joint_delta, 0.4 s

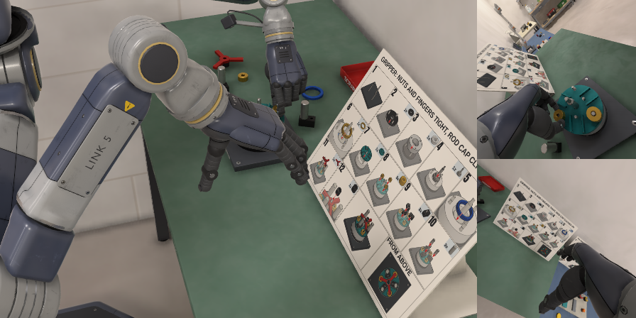R joints 90 71 -50 118 77 -99 15, 375 -380 327, 0 0 -100, 100 0 0, 96, tips 15 -12 123, 21 106 124, 4 106 125, -13 107 122, -28 104 102. L joints 21 67 -75 45 100 -74 -79, 576 80 83, 0 0 -100, 9 100 0, 9, tips 15 -30 124, 15 -65 124, 7 -43 69, -10 -40 61, -21 -40 55. Torso joints 657. Base. Camera 199 -974 865, 20 74 -64, 96 -28 -2

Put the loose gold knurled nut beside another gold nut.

Rt500500500 L503504502509499496508491t500490497i501509498m500500495r500499497l500499497 B500500500
